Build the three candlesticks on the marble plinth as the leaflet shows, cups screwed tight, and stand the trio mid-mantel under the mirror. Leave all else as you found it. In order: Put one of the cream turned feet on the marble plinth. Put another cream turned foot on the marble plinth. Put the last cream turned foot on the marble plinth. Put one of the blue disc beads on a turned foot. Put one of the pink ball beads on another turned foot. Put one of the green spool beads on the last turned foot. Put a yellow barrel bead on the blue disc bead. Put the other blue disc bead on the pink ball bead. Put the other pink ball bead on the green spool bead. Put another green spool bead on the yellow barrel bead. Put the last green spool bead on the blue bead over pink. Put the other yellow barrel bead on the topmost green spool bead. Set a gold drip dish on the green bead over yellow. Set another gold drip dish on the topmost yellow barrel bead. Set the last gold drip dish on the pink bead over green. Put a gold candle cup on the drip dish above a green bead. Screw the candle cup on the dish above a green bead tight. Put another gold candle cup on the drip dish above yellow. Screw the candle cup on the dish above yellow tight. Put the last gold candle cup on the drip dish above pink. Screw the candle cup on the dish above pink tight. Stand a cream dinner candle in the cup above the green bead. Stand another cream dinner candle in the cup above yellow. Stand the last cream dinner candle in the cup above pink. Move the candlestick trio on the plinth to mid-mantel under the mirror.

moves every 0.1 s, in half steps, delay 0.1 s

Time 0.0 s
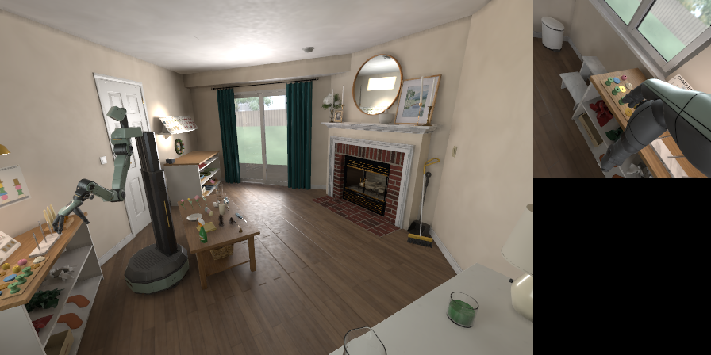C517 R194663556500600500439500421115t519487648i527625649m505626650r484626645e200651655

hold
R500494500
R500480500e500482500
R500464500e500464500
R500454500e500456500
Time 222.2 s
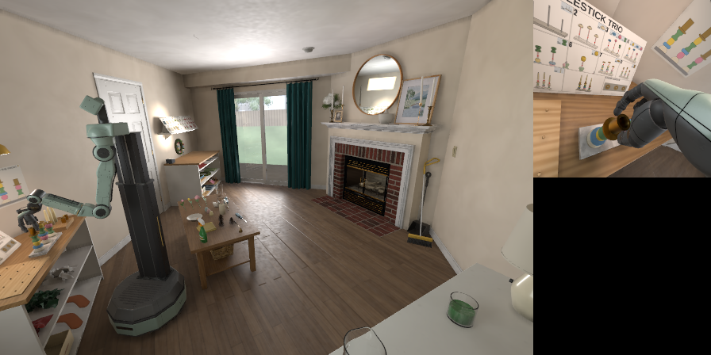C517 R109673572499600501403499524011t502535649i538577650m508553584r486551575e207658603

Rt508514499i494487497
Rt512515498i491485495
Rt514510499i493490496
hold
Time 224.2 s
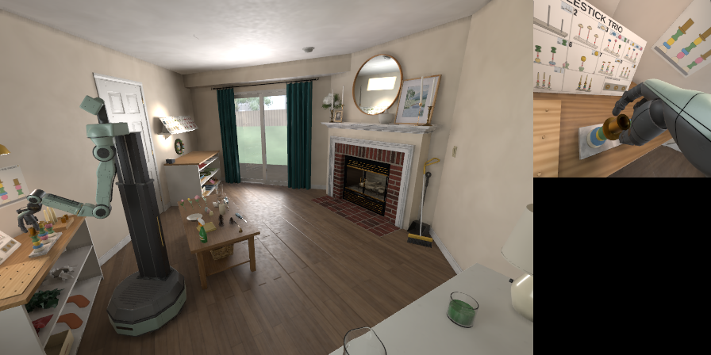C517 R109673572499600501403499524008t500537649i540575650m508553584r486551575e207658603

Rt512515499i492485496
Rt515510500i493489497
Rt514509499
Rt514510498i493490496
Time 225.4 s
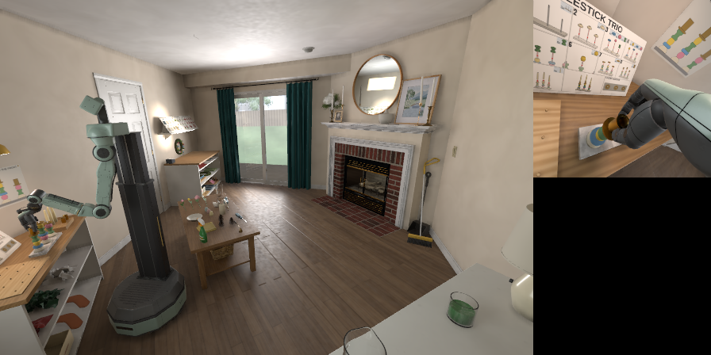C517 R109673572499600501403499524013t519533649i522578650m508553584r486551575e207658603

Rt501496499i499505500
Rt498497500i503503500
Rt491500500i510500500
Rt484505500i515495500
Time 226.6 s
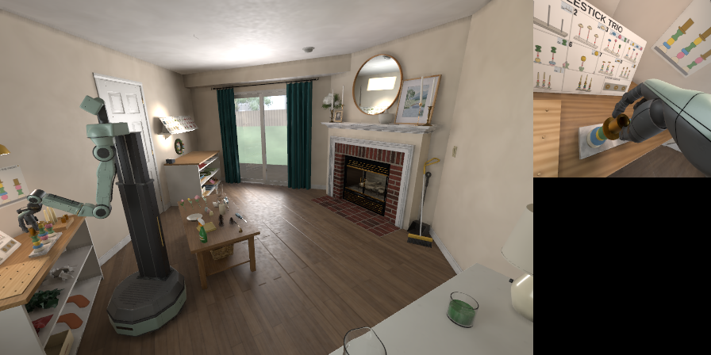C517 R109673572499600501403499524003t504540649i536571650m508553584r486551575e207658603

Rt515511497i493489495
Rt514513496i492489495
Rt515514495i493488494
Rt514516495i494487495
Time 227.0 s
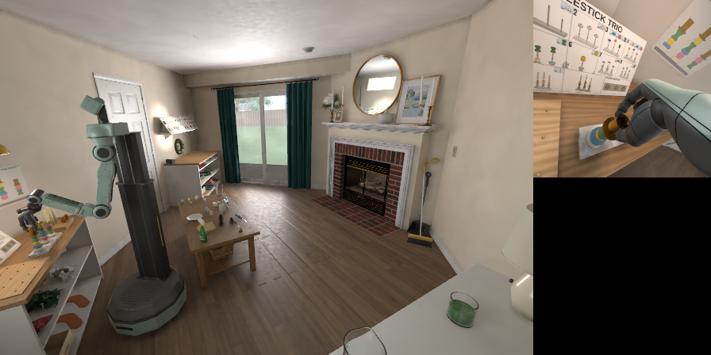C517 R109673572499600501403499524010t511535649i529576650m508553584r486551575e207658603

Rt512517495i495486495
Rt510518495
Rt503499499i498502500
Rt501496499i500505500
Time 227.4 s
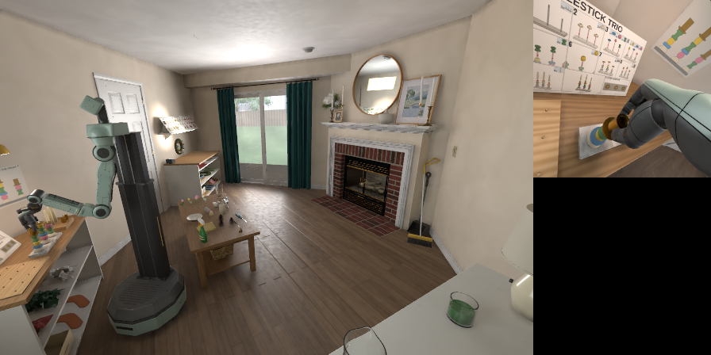C517 R109673572499600501403499524013t520533649i520578649m508553584r486551575e207658603

Rt499496499i501505500
Rt493498500i507502500
Rt486503500i514497500
Rt482508500i516492500
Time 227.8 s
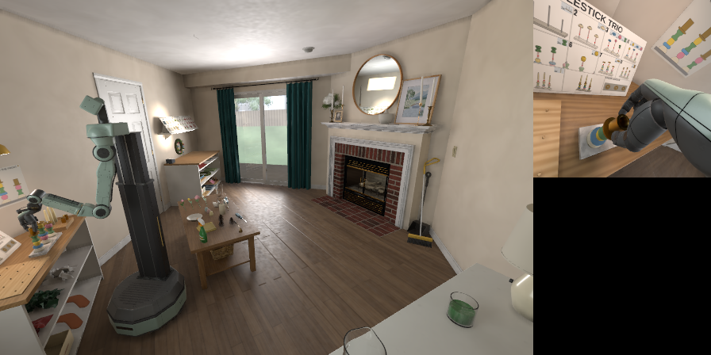C517 R109673572499600501403499524020t516529648i526583650m508553584r486551575e207658603

Rt487510500i512491500
Rt497510500i503491499
Rt507513499i495488497
Rt512515498i491485495
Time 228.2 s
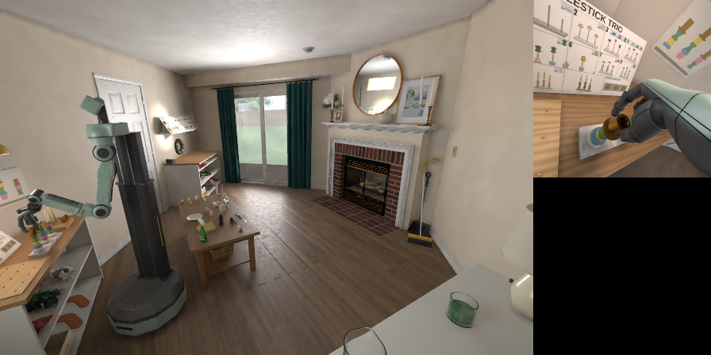C517 R109673572499600501403499524003t501540649i539571649m508553584r486551575e207658603

Rt514510500i493489497
Rt514509500i494490497
Rt514510498i494490496
Rt514511497i493489495
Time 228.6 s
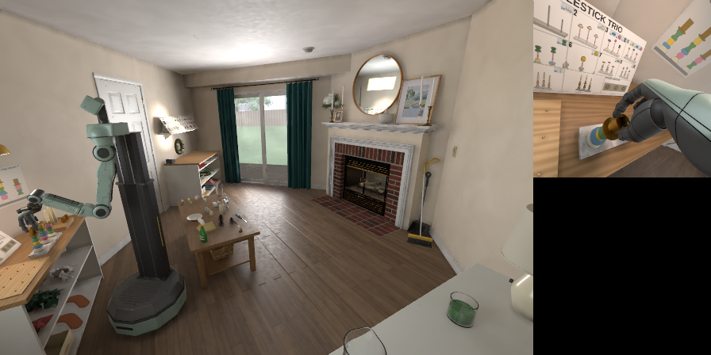C517 R109673572499600501403499524005t505539649i535572650m508553584r486551575e207658603

Rt515512496i493489495
Rt515514496i493488495
Rt515515495i494487495
Ri495486495
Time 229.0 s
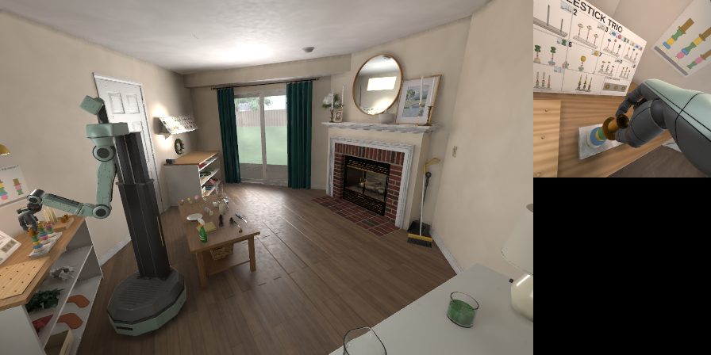C517 R109673572499600501403499524011t513535649i528576650m508553584r486551575e207658603

Rt511517495i496485495
R501500498t504500500i497502500
Rt502497499i499504500
Rt500496499i500505500
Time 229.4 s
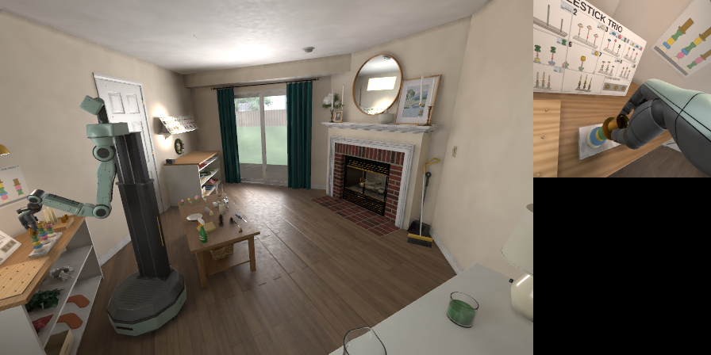C517 R109673572499600501403499524015t520532649i521579650m508553584r486551575e207658603

Rt496497500i504503500
Rt489501500i511499500
Rt484506500i516494500
R500500500t484509500i514491500
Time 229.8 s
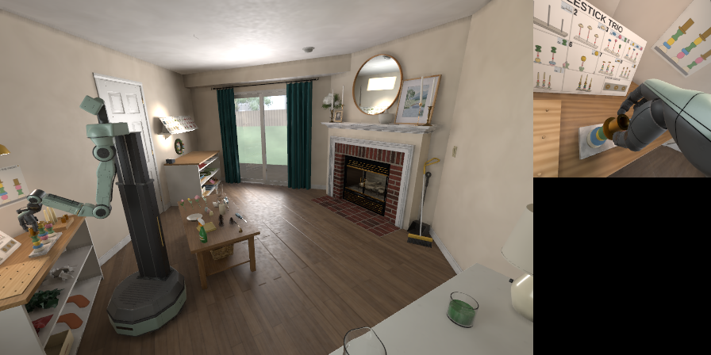C517 R109673572499600501403499524018t512530649i529582650m508553584r486551575e207658603

Rt492510500i507491499
Rt503512500i498489498
Rt511515498i492486496
Rt513515498i493486496
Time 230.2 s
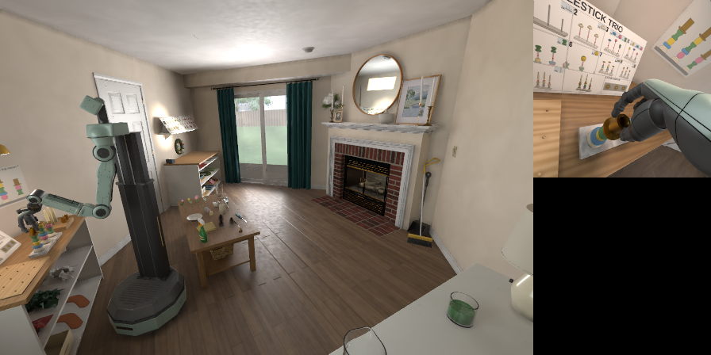C517 R109673572499600501403499524002t502541649i538570649m508553584r486551575e207658603

Rt514510499i494490497
Rt515509499i494490496
Rt515510498i492490495
Rt515511497i492490495
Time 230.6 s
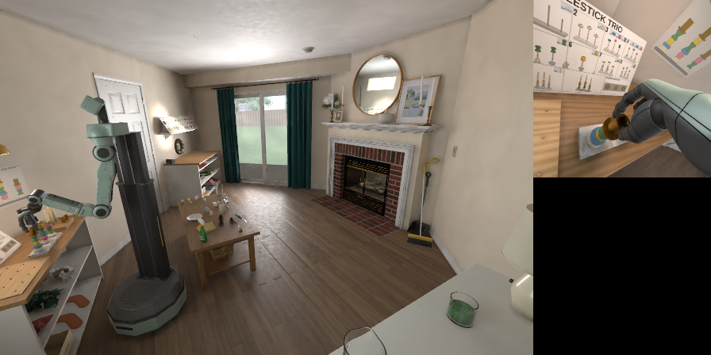C517 R109673572499600501403499524005t506539649i535572650m508553584r486551575e207658603

Rt515513496i492489495
Rt515514495i493488495
Rt514516495i495486495
Rt512517495i496485495
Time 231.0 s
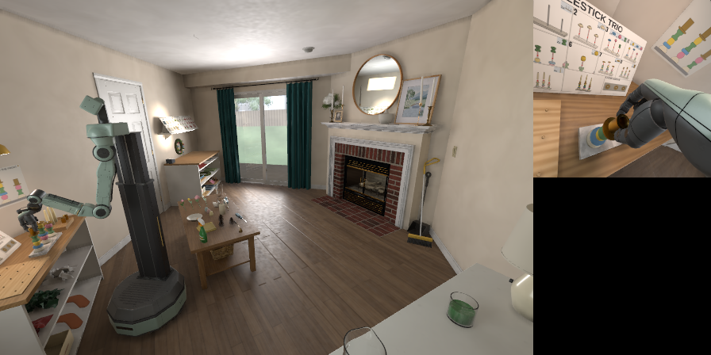C517 R109673572499600501403499524012t515534649i525577650m508553584r486551575e207658603

hold
Rt502498499i498503500
Rt500496499i500506500
Rt498496500i502505500
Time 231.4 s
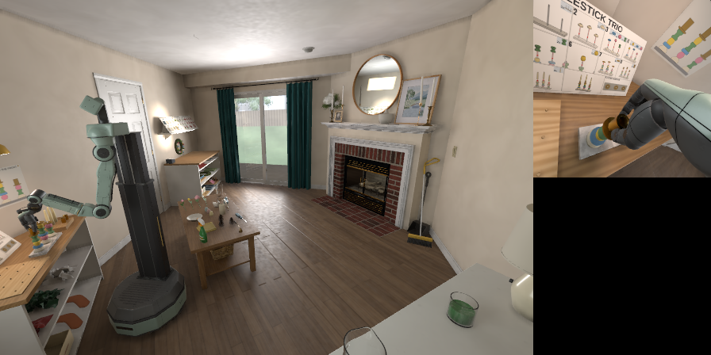C517 R109673572499600501403499524016t520532649i520580650m508553584r486551575e207658603

Rt492499500i508501500
Rt485504500i514496500
Rt483509500i516492500
Rt489510500i511491500
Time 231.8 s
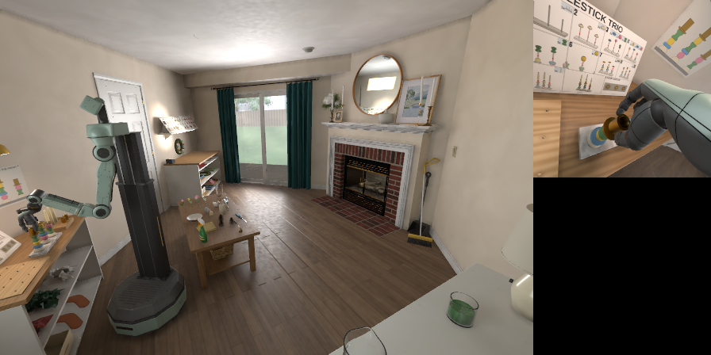C517 R109673572499600501403499524016t508532649i533580650m508553584r486551575e207658603

Rt499511500i502490499
Rt509514499i494487497
Rt513515498i492485495
Rt514510499i493490496
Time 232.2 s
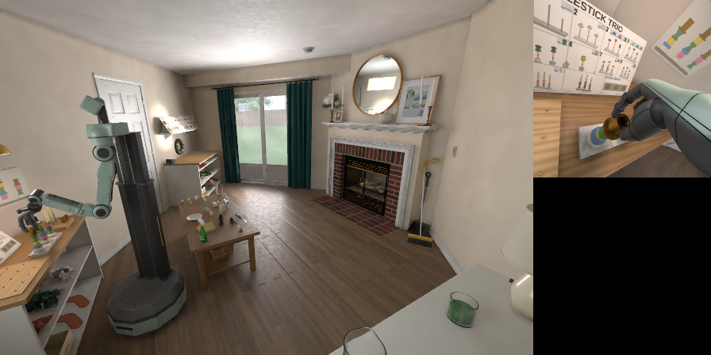C517 R109673572499600501403499524001t502542649i537570649m508553584r486551575e207658603

Rt514509499
Rt514510498i493490496
Rt514511497i493490495
Rt515512496i493489495
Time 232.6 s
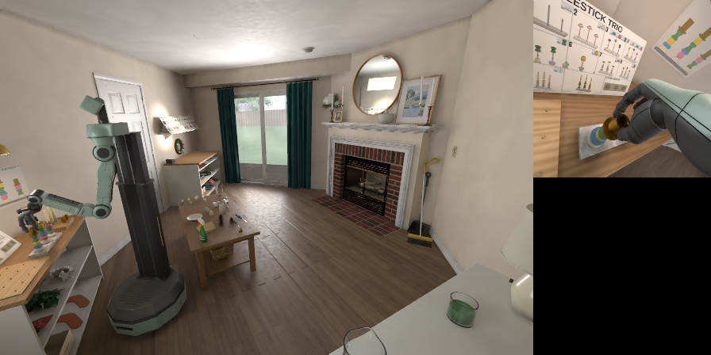C517 R109673572499600501403499524006t506538649i534573650m508553584r486551575e207658603

Rt515514496i493488495
Rt515515495i494487495
Ri494486495
Rt511518495
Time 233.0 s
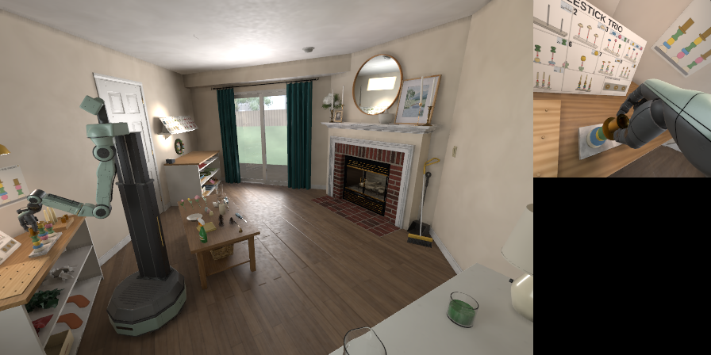C517 R109674572499600501403499524012t516534649i525577650m508553584r486551575e207658603

Rt503500500i497502500
Rt502497499i500505500
Rt501496499i501505500
R500500500t495498500i505502500
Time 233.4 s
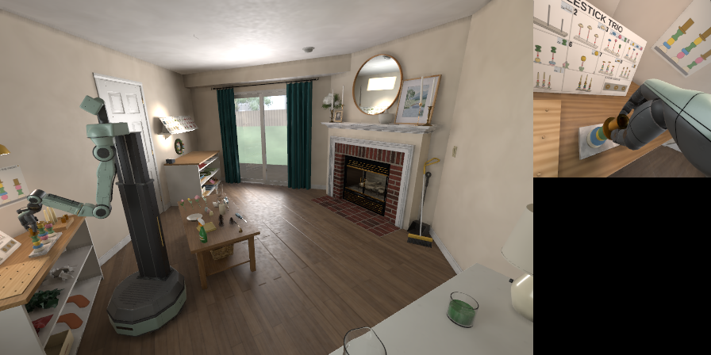C517 R109673572499600501403499524017t520531649i521581649m508553584r486551575e207658603

Rt487502500i512498500
Rt482507500i516493500
Rt485509500i514491500
Rt495510500i506491499
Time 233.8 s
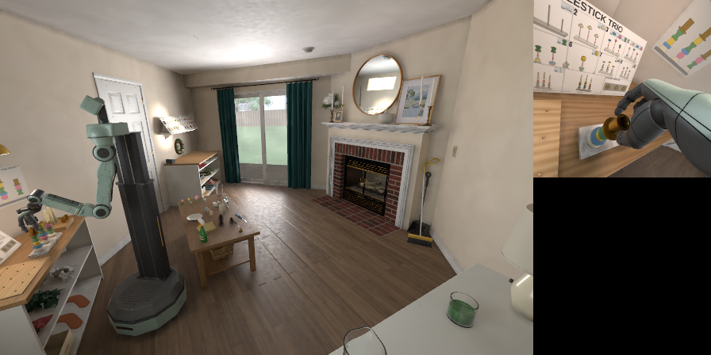C517 R109673572499600501403499524013t504534649i536578650m508553584r486551575e207658603

Rt506513500i497488498
Rt512515498i492485496
Rt514510499i492489497
Rt514509499
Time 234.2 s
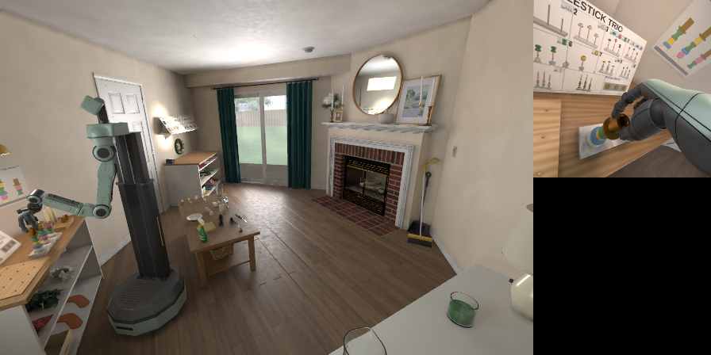C517 R109673572499600501403499524001t503542649i538570649m508553584r486551575e207658603

Rt514510499i493490496
Rt514511497i493490495
Rt515512497i493489495
Rt515513496i493488495
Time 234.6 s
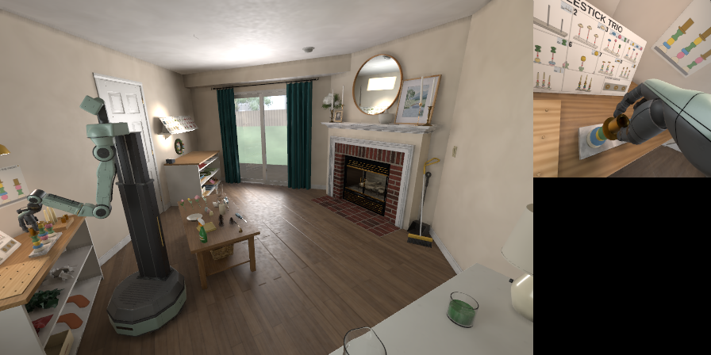C517 R109673572499600501403499524008t508537649i533574650m508553584r486551575e207658603

Rt514515495i493487495
Rt513516495i494486495
Rt512517495i496485495
Rt504500499i496501499
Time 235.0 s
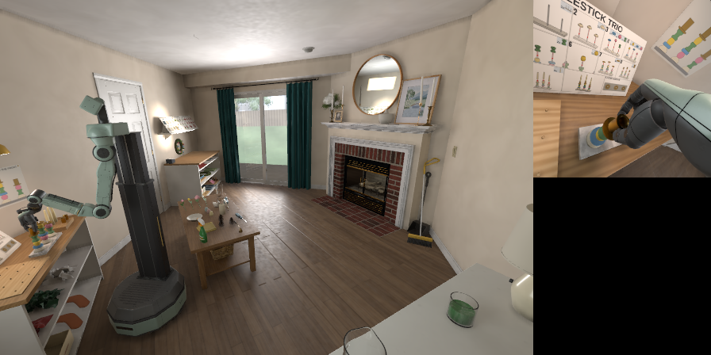C517 R109674572499600501403499524013t517533649i523577650m508553584r486551575e207658603

Rt502498499i499504500
Rt501496499i500505500
Rt497497500i503503500
Rt490500500i509500500
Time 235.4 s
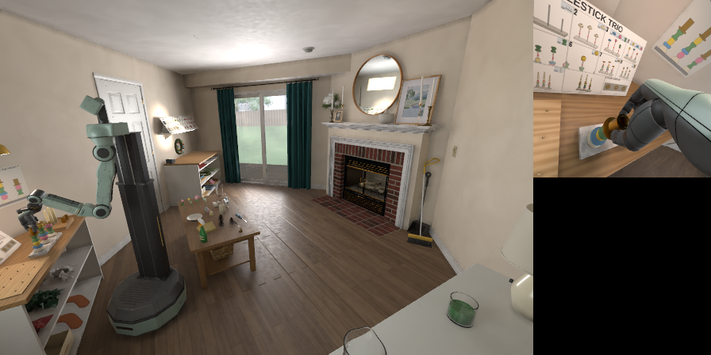C517 R109673572499600501403499524019t520530648i521582650m508553584r486551575e207658603

Rt484505500i515495500
Rt484509500i516492500
Rt491510500i509491499
Rt501512500i500489499
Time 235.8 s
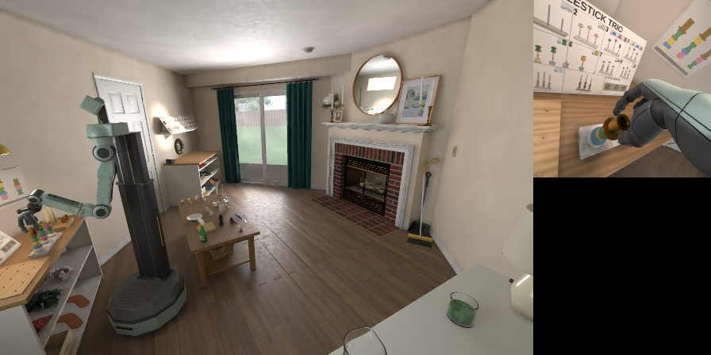C517 R109673572499600501403499524011t502535649i539576650m508553584r486551575e207658603

Rt510515499i493486497
Rt513515498i492485496
Rt514510499i493490496
Rt514509499
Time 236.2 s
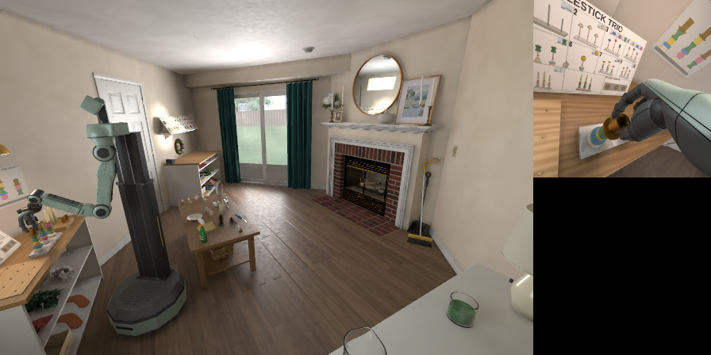C517 R109673572499600501403499524001t503541649i537570650m508553584r486551575e207658603

Rt515510498i493490495
Rt515511497i493490495
Rt515513496i492489495
Rt515514496i493488495
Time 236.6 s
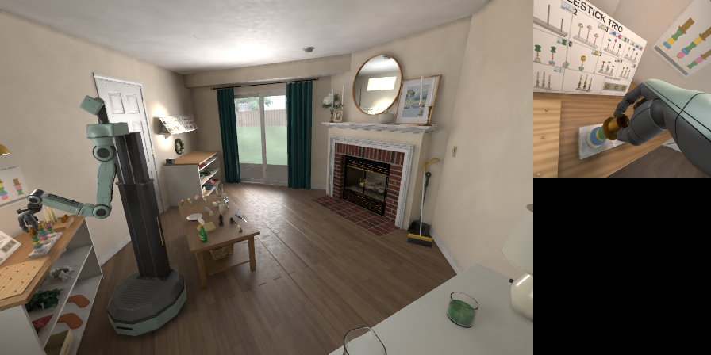C517 R109674572499600501403499524008t509537649i532574650m508553584r486551575e207658603

Rt514515495i494487495
Rt512517495i495486495
Rt511518495
Rt503499499i497502500
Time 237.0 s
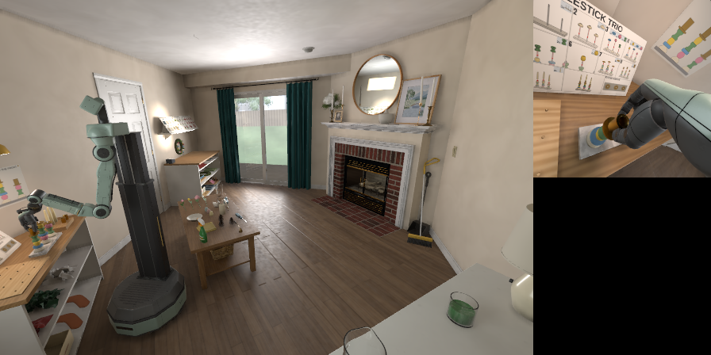C517 R109674572499600501403499524013t518533649i522578650m508553584r486551575e207658603

Rt501496499i499505500
Rt499496499i501505500
Rt493498500i507502500
Rt486503500i513497500
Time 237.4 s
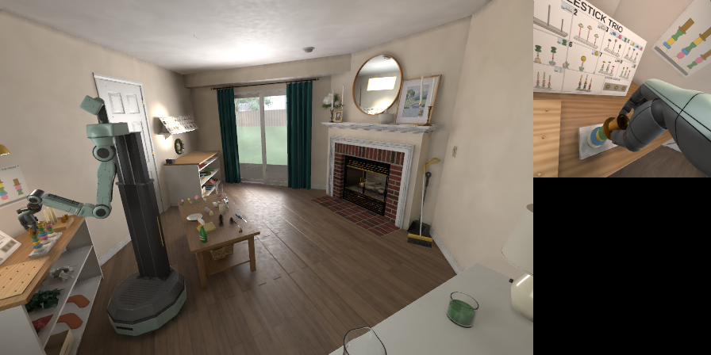C517 R109673572499600501403499524019t519530648i522583650m508553584r486551575e207658603

Rt483508500i516492500
Rt487510500i512491500
Rt497510500i504491499
Rt507513499i495488497
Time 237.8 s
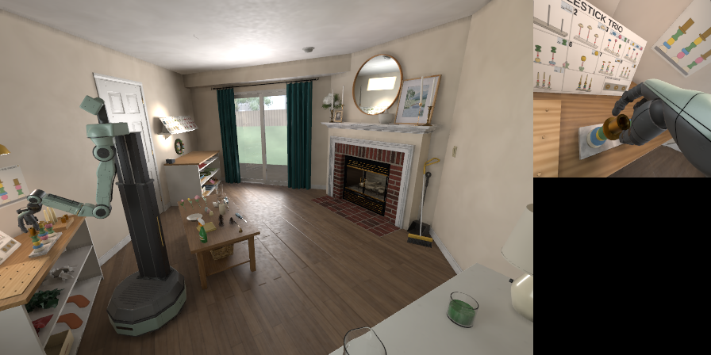C517 R109673572499600501403499524007t500538649i540574650m508553584r486551575e207658603

Rt512515498i491485495
Rt514510500i493489497
Rt514509500i494490497
Rt514510498i494490496
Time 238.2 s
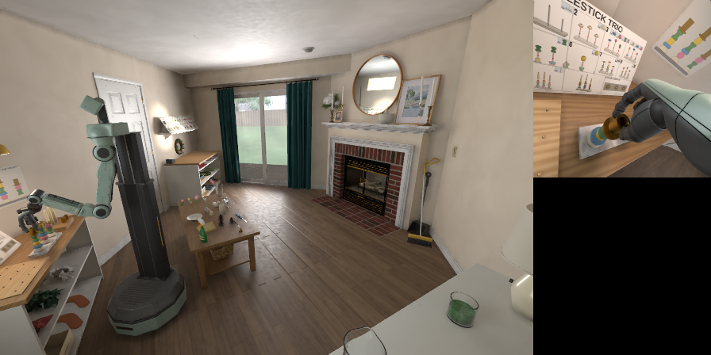C517 R109673572499600501403499524003t504540649i536571650m508553584r486551575e207658603

Rt514511497i493489495
Rt515512496i493489495
Rt515513496i493488495
Rt515515495i494487495
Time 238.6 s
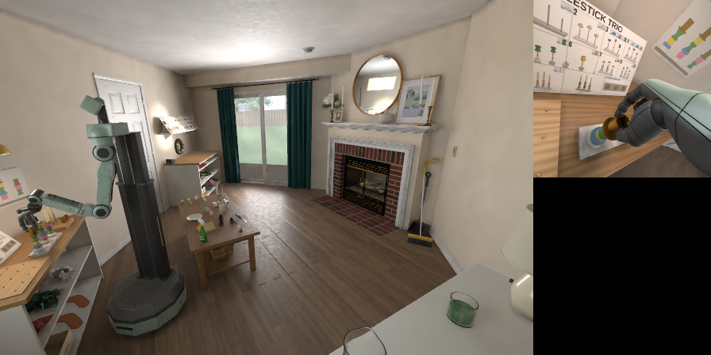C517 R109673572499600501403499524009t510536649i530575650m508553584r486551575e207658603

Rt513516495i494486495
R501500498t512517495
Rt504500500i496502500
Rt503497500i499505500
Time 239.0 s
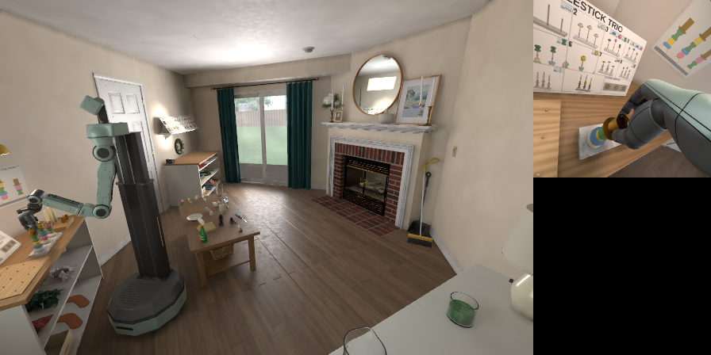C517 R109674572499600501403499524013t518533649i522578650m508553584r486551575e207658603

Rt502496500i500505500
Rt497497500i504503500
Rt489501500i511499500
Rt483506500i515494500
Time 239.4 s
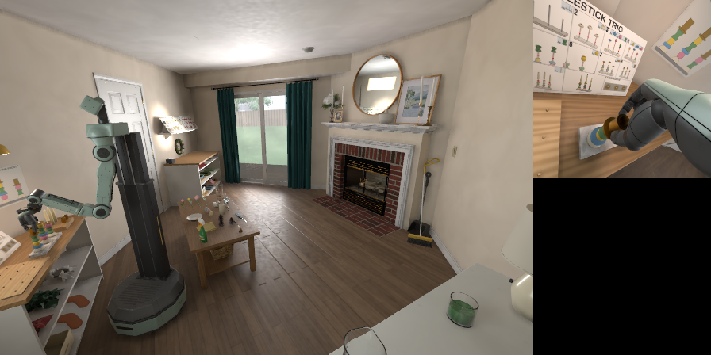C517 R109674572499600501403499524020t518529649i524583650m508553584r486551575e207658603

Rt484509500i514491500
Rt492510499i507491499
Rt503512499i498489498
Rt511515498i492486496
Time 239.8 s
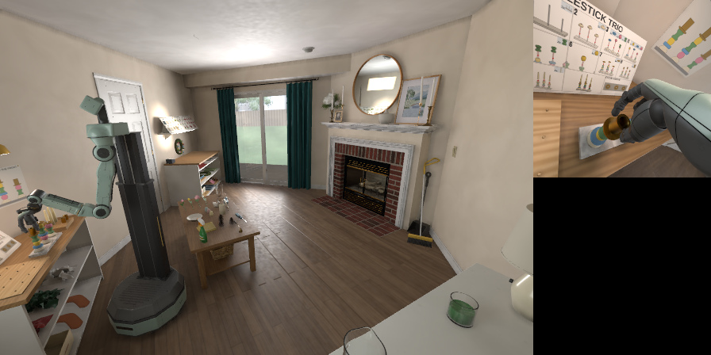C517 R109674572499600501403499524005t500539649i539573649m508553584r486551575e207658603

Rt513515498i493486496
Rt514510500i494490497
Rt515509499i494490496
Rt516510498i493490495
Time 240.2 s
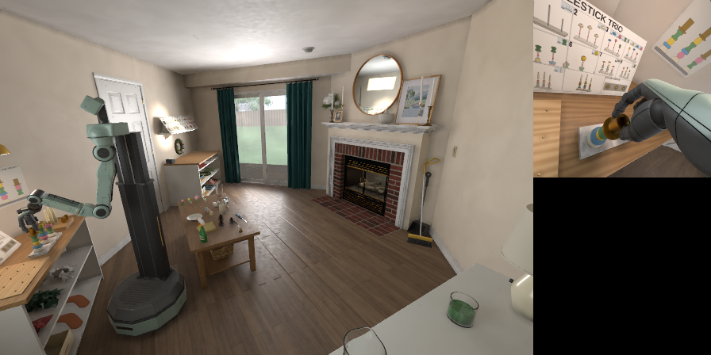C517 R109673572499600501403499524003t503540649i536571650m508553584r486551575e207658603

Rt516511497i492490495
Rt516512496i492489495
Rt516514496i493488495
Rt515515495i494487495
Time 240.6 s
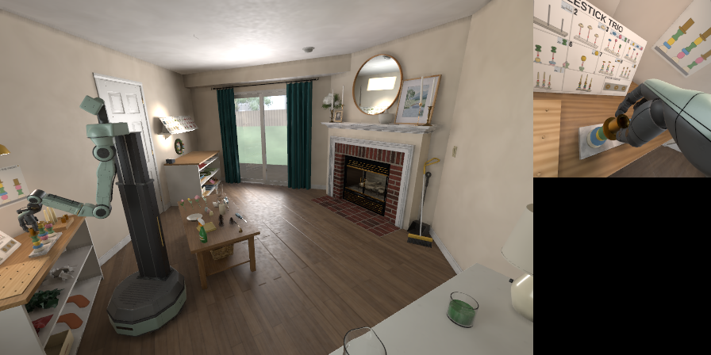C517 R109674572499600501403499524010t510536649i529575650m508553584r486551575e207658603

Rt514516495i495486495
Rt513517495
Rt506498500i497503500
Rt505495500i499506500
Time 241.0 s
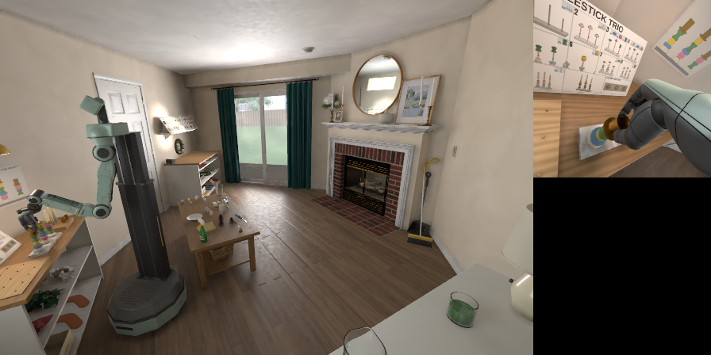C517 R109674572499600501403499524013t515533649i521577649m508553584r486551575e207658603

Rt502496500i501505500
Rt493499500i508502500
Rt485504500i514497500
Rt483509500i516492500
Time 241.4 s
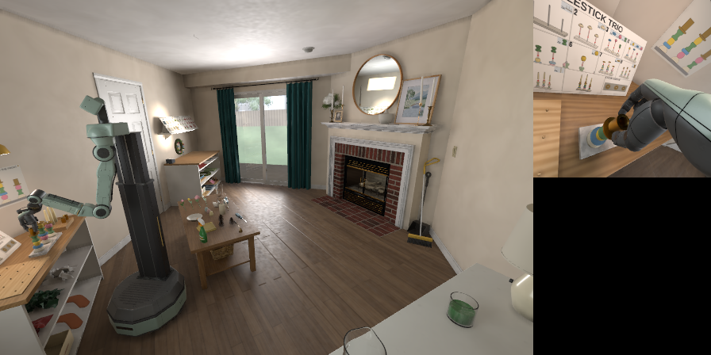C517 R109674572499600501403499524019t514530649i527582650m508553584r486551575e207658603

Rt489510500i511491500
Rt499511500i502490499
Rt509514499i494487497
Rt512515498i491485495
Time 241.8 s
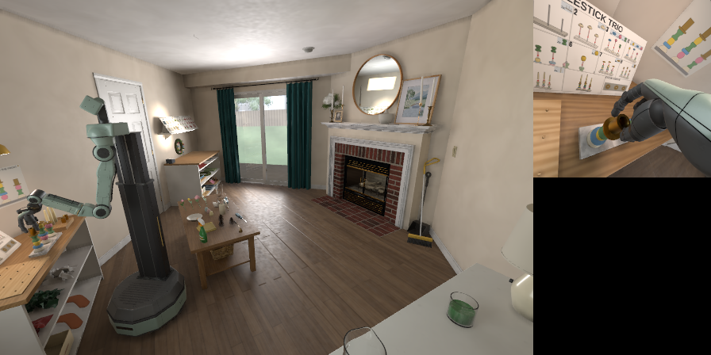C517 R109674572499600501403499524003t502541649i539571649m508553584r486551575e207658603

Rt514510499i493489497
Rt514509499i494489496
Rt515510498i494490496
Rt516511497i493490495
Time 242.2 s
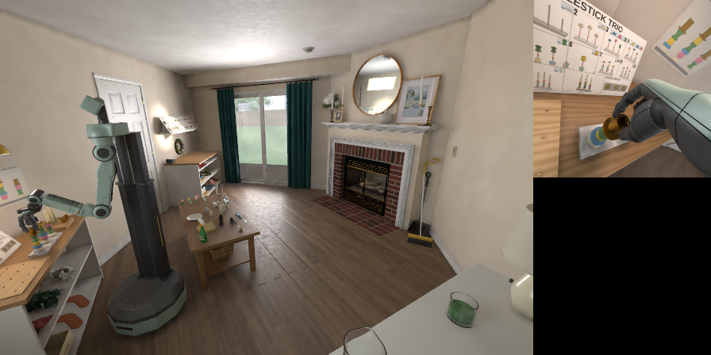C517 R109674572499600501403499524003t504540649i536571650m508553584r486551575e207658603

Rt517511497i492490495
Rt518512497i492489495
Rt519513496i493488495
Rt519514496i494487495
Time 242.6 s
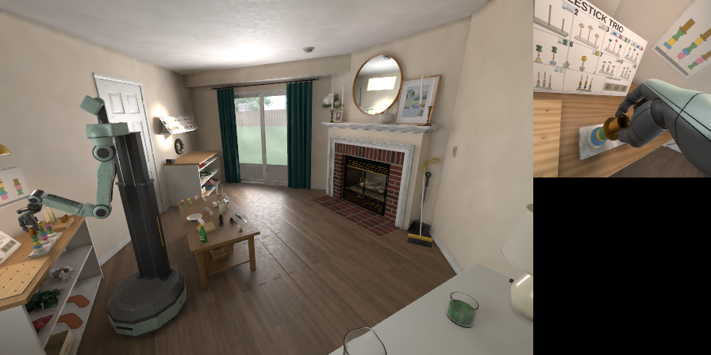C517 R109674572499600501403499524008t506537648i528575649m508553584r486551575e207658603

Rt518515496i496486496
Rt513513497i498488496
Rt511504499i498496498
Rt510496501i498505500
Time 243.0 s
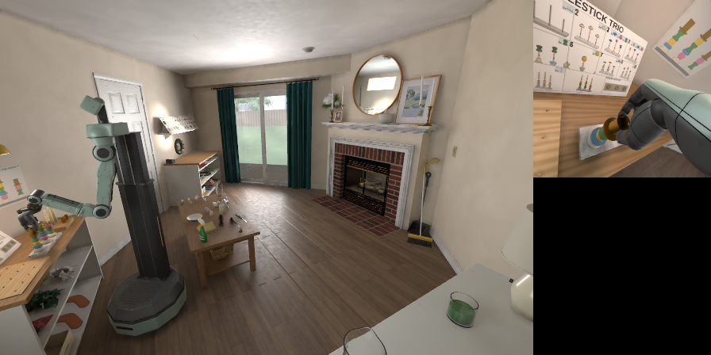C517 R109674572499600501403499523012t510534648i522577649m508553584r486551575e207658603

Rt509495501i498506500
hold
Ri500502500
hold
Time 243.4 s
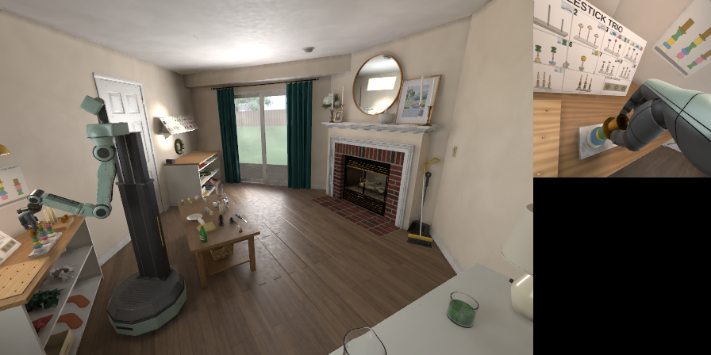C517 R109673572499600501403499524020t520529649i520583649m508553584r486551575e207658603

hold
Rm500500501r500500501
Ri499500501m500499505r500498504
Rr500498504
Rt499503500i499500500r500498503
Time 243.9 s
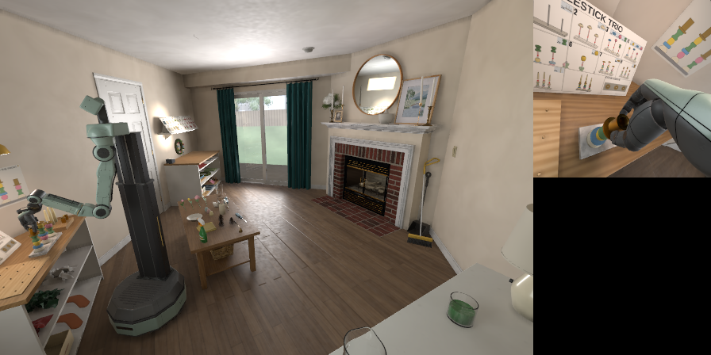C517 R109674572499600501403499524020t520529649i520584650m508553588r486550577e207658603

Rt499505500i500497500
Rt500505500i501494500
Rt500501500
Rt500499500i500494500
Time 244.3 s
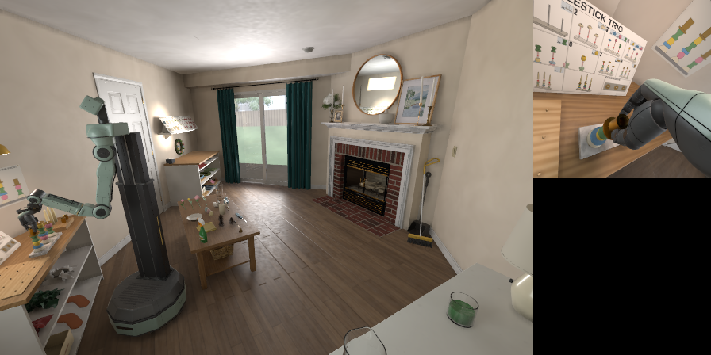C517 R109674572499600501403499524015t519532649i520581650m508552589r486548579e207658603

Rt500505499i500495499
Rt501512497i501490497m500500497r500501497
Rt502518495i503485495m500500496r500500496
hold
R500500500t501516496i502485496m500500496r500500497
Rm500500496r500500497
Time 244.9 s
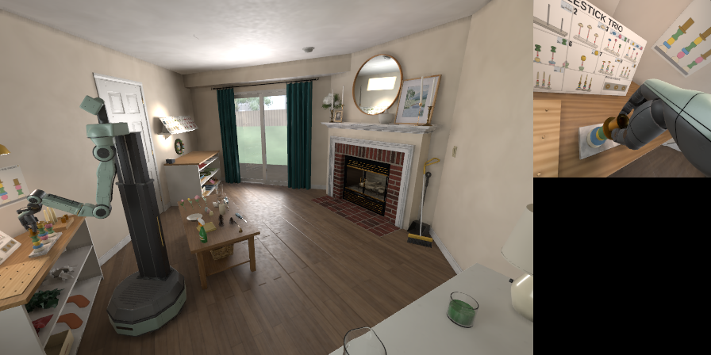C517 R109674572499600501403499525013t520534648i521579650m508553586r486548576e207658603

Rm500500496r500501497
Rm500500496r500501497
hold
Rm500500497r500501497
